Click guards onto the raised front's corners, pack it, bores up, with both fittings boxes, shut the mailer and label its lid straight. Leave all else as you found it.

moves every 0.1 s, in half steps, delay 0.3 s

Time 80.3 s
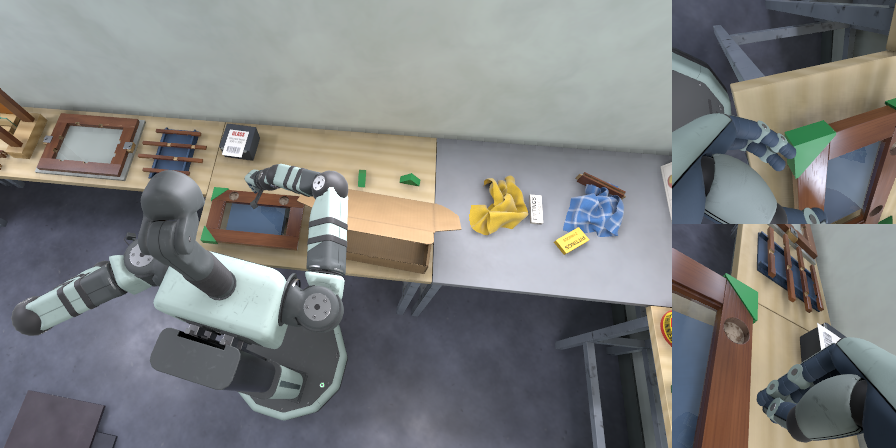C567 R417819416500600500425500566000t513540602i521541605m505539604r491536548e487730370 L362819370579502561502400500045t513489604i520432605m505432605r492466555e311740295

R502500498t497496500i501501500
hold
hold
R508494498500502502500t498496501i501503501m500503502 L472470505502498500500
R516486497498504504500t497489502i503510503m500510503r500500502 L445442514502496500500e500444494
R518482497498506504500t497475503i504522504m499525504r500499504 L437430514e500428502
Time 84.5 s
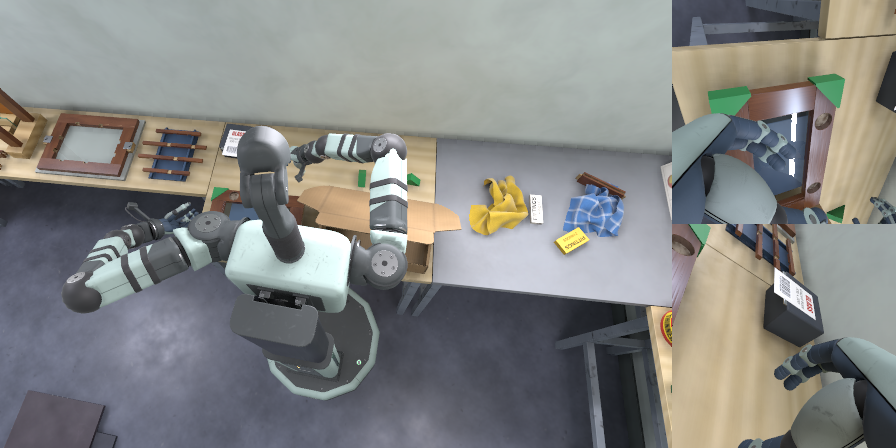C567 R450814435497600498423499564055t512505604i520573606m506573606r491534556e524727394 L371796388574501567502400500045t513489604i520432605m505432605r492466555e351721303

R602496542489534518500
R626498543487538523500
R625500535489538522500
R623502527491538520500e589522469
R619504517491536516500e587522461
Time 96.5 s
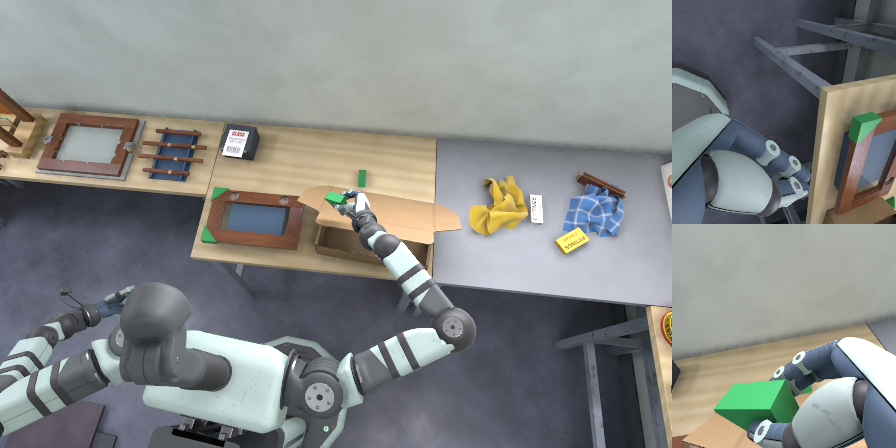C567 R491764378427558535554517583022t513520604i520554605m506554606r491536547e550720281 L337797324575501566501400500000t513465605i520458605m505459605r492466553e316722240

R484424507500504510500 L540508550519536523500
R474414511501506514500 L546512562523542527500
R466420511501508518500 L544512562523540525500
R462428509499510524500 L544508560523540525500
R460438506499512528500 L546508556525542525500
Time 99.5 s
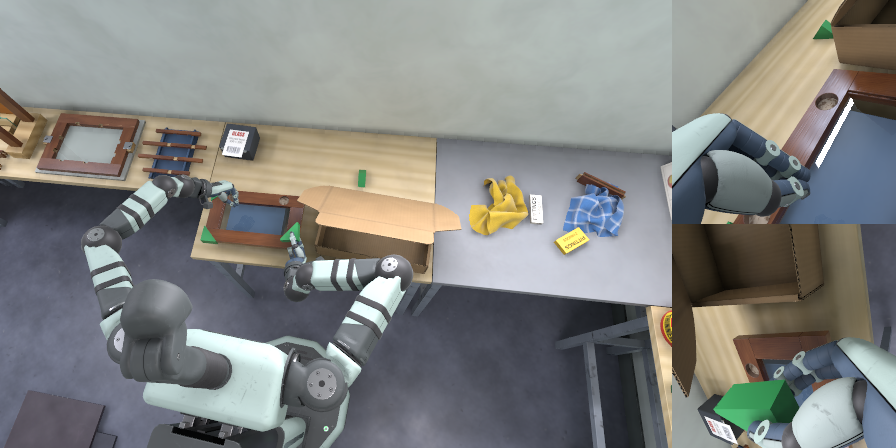C567 R454796362473495596510599508022t513520604i520554605m506554606r491536547e523741317 L402814402523593472438492422000t513465605i520458605m505459605r492466553e342742341

R497584480492510510500 L542508540531538515500
R500550488 L527504523520522509500
L510500506508508504500
L500496496
hold
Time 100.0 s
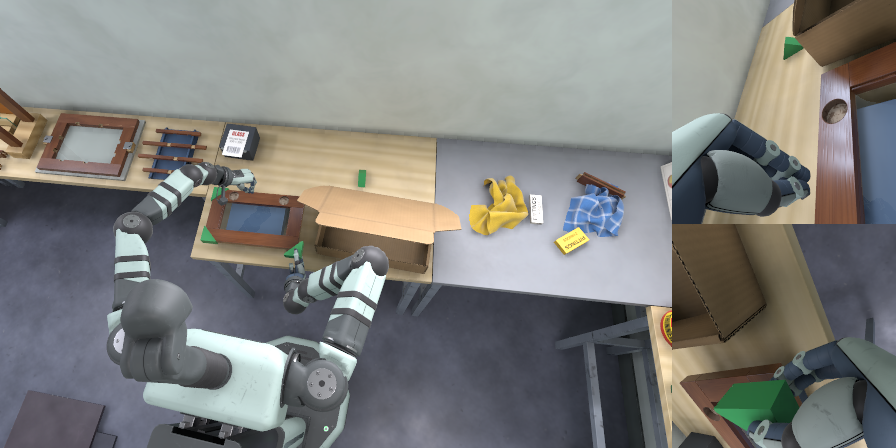C567 R453822357484500599500600500022t513520604i520554605m506554606r491536547e507744324 L414817416501600498413500452000t513465605i520458605m505459605r492466553e363741349

R502500498
hold
hold
hold
hold
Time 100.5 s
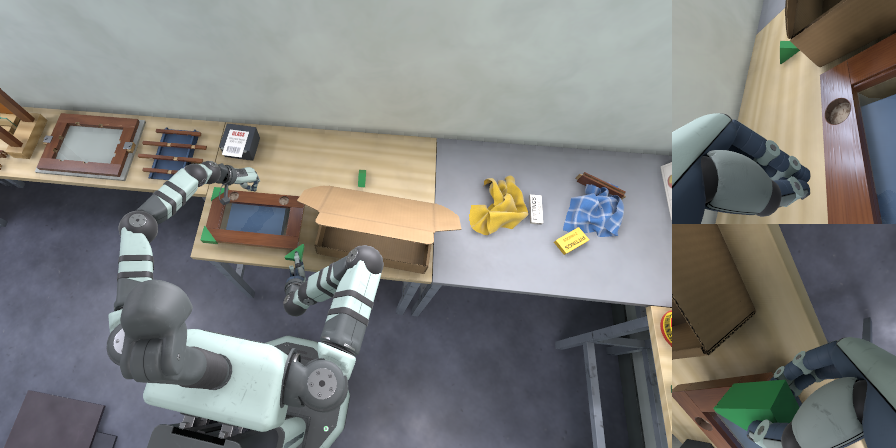C567 R453823356484500599499600500022t513520604i520554605m506554606r491536547e506744325 L414817416500600500412500453000t513465605i520458605m505459605r492466553e363741349

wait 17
R500500498 L500502498
R498514500 L500518496
R494530500 L498534496
R492536500 L498542496
R492538502 L498542496500502500500
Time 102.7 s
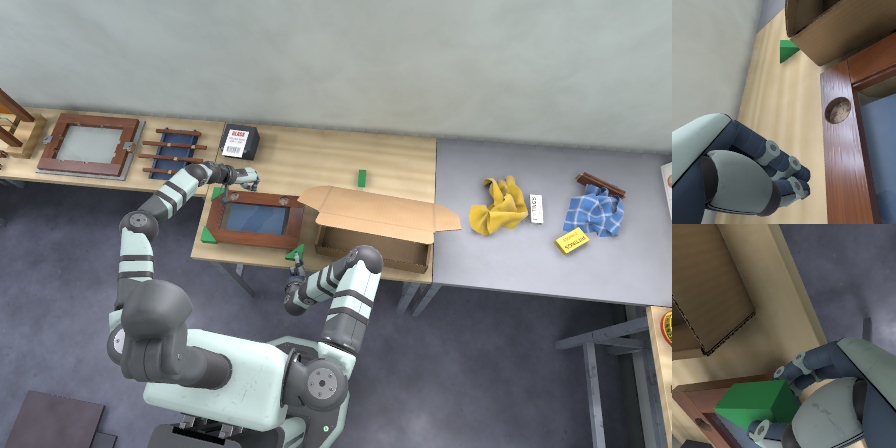C567 R453823357484500599499600500022t513520604i520554605m506554606r491536547e506744325 L414818417500600500412500453000t513465605i520458605m505459605r492466553e363741349

R492538502500498500500 L498540496
R494534500e472518503 L498538496
R498520498e480508503 L498524494
R500506498e494504500
hold
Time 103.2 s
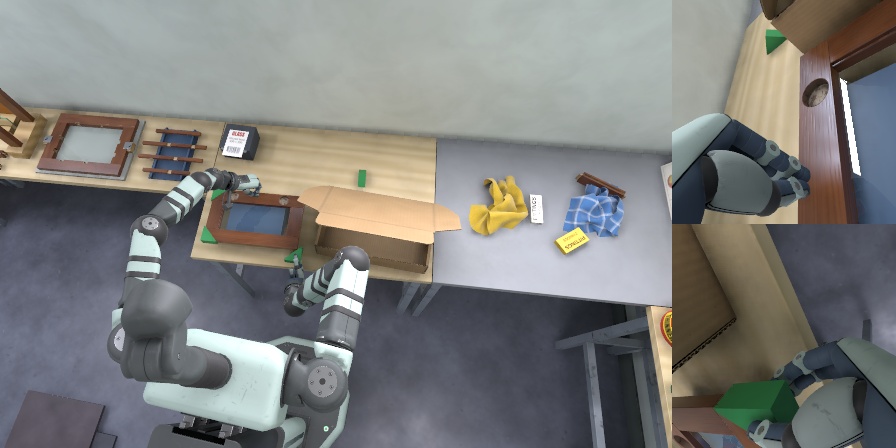C567 R451833358483500599500600500022t513520604i520554605m506554606r491536547e499749326 L413829416500600500411500454000t513465605i520458605m505459605r492466553e367747349

hold
hold
hold
L502496498
hold
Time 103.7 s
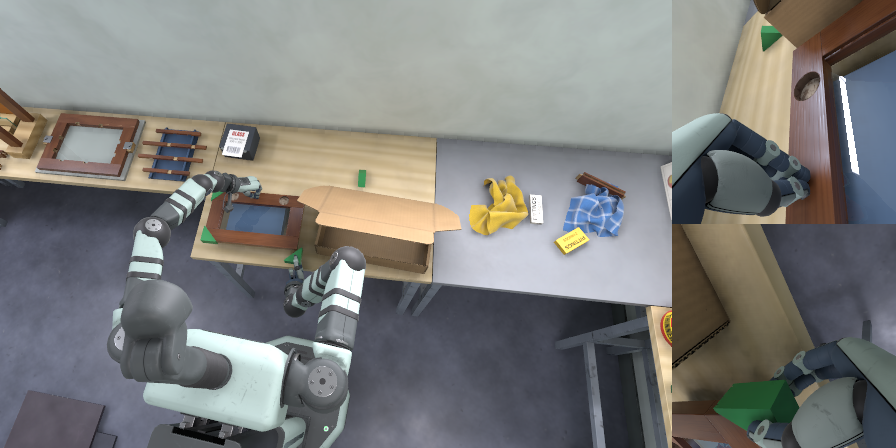C567 R451835358483500599499600500022t513520604i520554605m506554606r491536547e496750326 L413832416500600500411500453000t513465605i520458605m505459605r492466553e367750349

L500496496
hold
L500496496
hold
hold
hold
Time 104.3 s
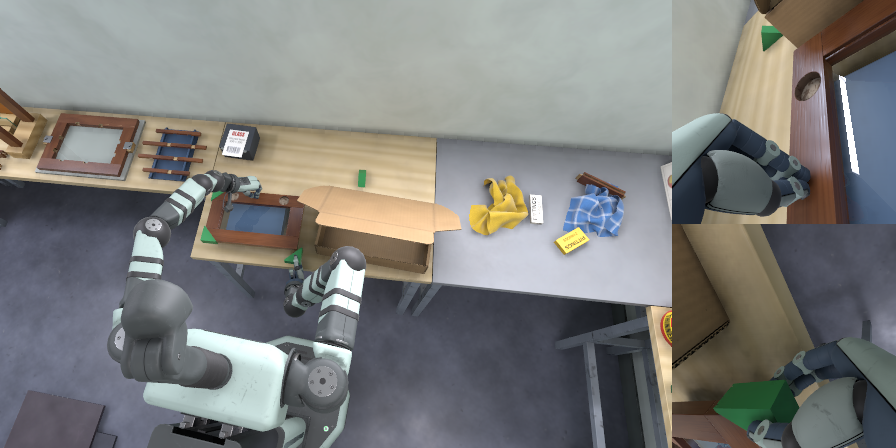C567 R451835358483500599499600499022t513520604i520554605m506554606r491536547e496750326 L413831416500600500411500454000t513465605i520458605m505459605r492466553e367749349

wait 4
L502504496
L502510496
L502512496
L500516496t500494498i499503499m500502499
L500520496t501488495i498506497m499505497r500500499
L500524496t502483493i498508497m499508496r500500498
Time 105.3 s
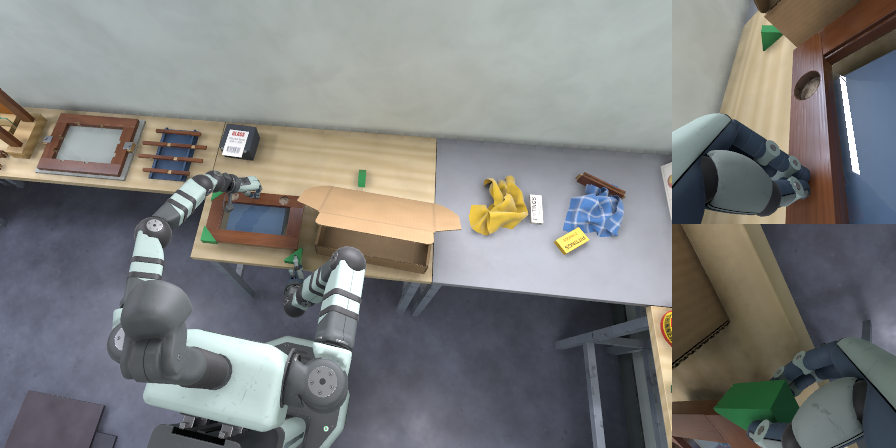C567 R451835358483500599500600500022t513520604i520554605m506554606r491536547e496750326 L413832416500600500412500453000t513465605i520458605m505459605r492466553e368750349

L502526496t502479490i497510495m499509494r500500498
L502526496t502478490m499509495r500500498
Lt502480491m499507496r500500498
L500528494t502480490r500500498
L502528494t501483492i498508496m498504497r500499498
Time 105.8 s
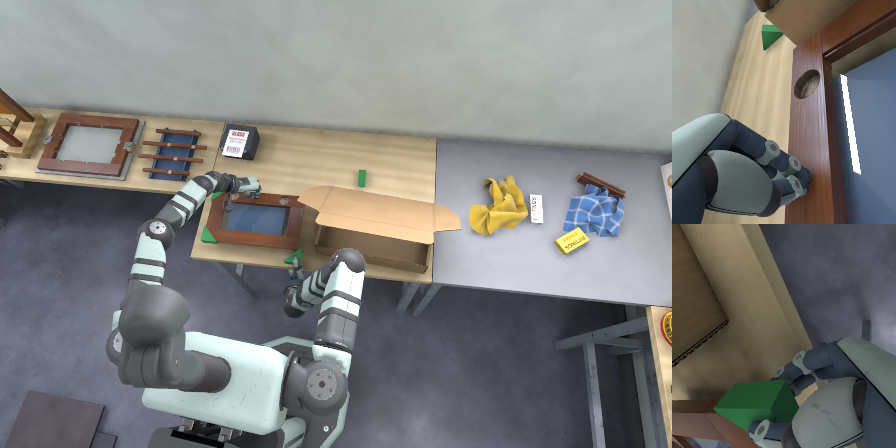C567 R450835357483500599500600500022t513520604i520554605m506554606r491536547e496750326 L413832416501600500412501453000t513463604i520459605m505462603r492466551e370751349

Li498509496
Lt502479490i497510495m499506496r500499499
Lt503481491r500499499
Li497508497
hold
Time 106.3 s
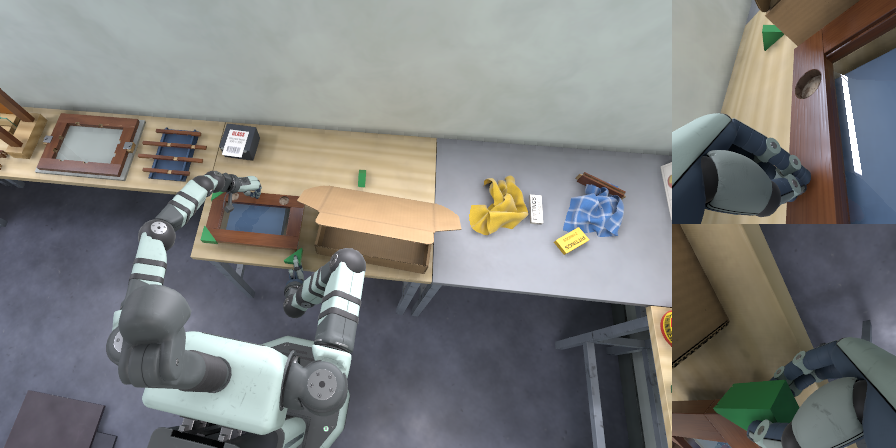C567 R451835357483500599499600500022t513520604i520554605m506554606r491536547e496751326 L413832417501600501412501453000t512461603i520461604m503463603r492465548e371752349

hold
R500504500500498500500 Lt502488494i498503498m501504498
R502510500500496498500 L498528490
R502510504500496498500 Lt502489495
R502506508 Lr500500501
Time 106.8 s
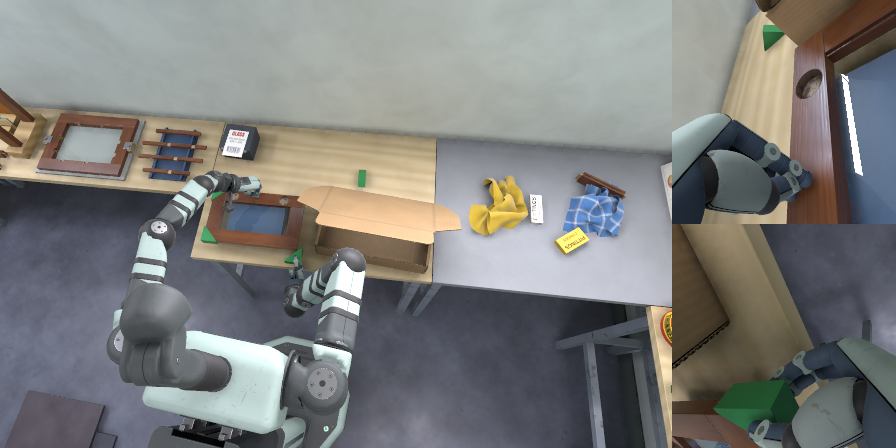C567 R451835357483500599499600500022t513520604i520554605m506554606r491536547e496750326 L413832417501600501412501453000t513459602i520463604m504463603r492464547e370752349

R500502512500498500500 L500528488t501490496m499504498
R502500512
R502500512 Lt501489495
R502500512
R500500512 Lt502488495
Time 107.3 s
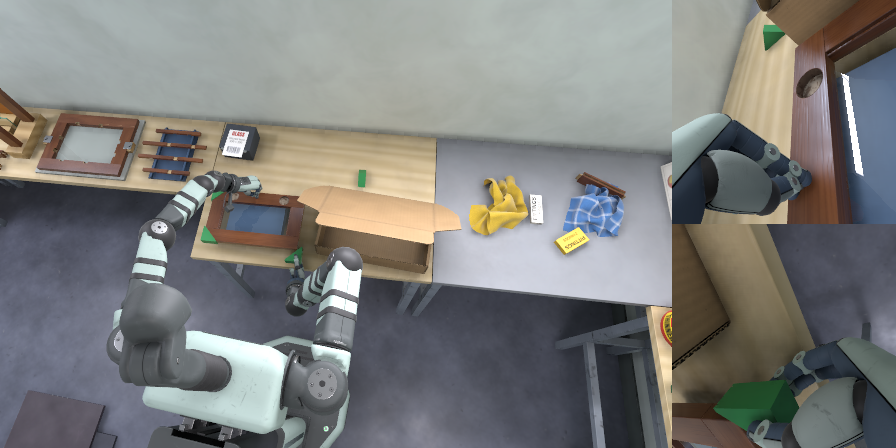C567 R451837359481500598501600500022t513520604i520554605m506554606r491536547e494750327 L413832417501600501412502453000t513459602i520462604m505462603r492464548e371752349

R501500514 Li498505498
R503500514
R502500512 Lt501490496i498504498m500503498
R500500512 Lt501492497i498502499m500502499r500501500
R500500512 Lt501493497r500501501
